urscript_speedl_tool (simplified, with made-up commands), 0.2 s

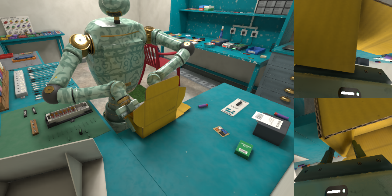R -45 529 593, 51 73 -45, 74 -11 66, 56. L 128 547 730, 43 69 -58, 80 0 60, 2. Base. Camera 578, 0 53 85, 100 1 0

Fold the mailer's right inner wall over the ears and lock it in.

right: speedl(in_tool([0.016, -0.020, 0.000, 0.54, -0.18, -0.04]), a=5)
right: rq_move(127)
left: speedl(in_tool([0.000, 0.000, 0.000, 0.00, 0.00, 0.00]), a=5)
left: rq_move(254)
set_base([0.000, 0.000, 0.00])
